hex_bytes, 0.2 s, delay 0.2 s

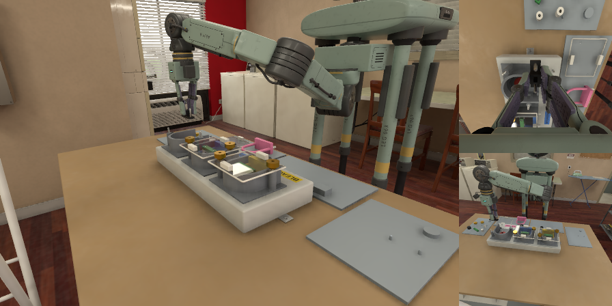R -145 151 856, -1 100 1, 82 0 57, 19. Base. Camera 309, -1 34 94, 100 3 0

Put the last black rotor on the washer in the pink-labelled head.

6F272E8CD800800800E86800800800
